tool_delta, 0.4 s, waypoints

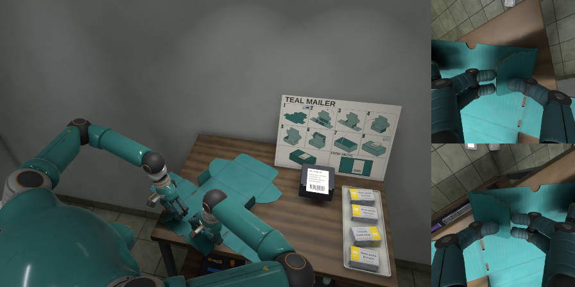R -88 962 643, -20 96 18, -73 -27 62, 15, tips 0 -14 128, 12 18 131, -12 18 131. L -193 962 730, 21 96 -17, -73 27 63, 15, tips 0 14 127, 12 -18 131, -12 -18 131. Base. Camera 1791, -4 65 76, 100 6 0

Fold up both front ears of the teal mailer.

R500505522488500500503t500496502i500499500m500500500 L500495522513500500503t500504503i500500500m500500501 B500500500
